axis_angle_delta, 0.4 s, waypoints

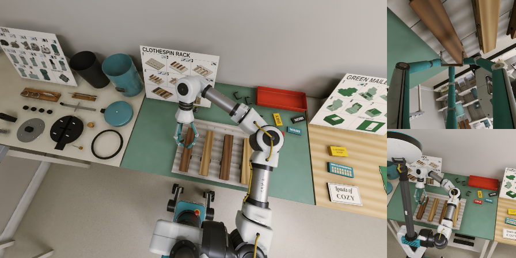R 453 101 932, -59 2 -81, -71 -47 51, 34, tips 0 -32 199, 30 18 199, 3 -1 197. Base. Camera 281 7 1634, 35 7 -93, 18 -98 0

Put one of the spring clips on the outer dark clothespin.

position: -4.4 -2.8 -0.6; rotation: 0.63 0.24 0.74 31.7; gripper: 1.9; thumb: 0.0 1.1 -0.2; index: -1.3 -1.4 -0.4; middle: 0.3 -0.2 -0.2
base: 0.1 0.0 0.0
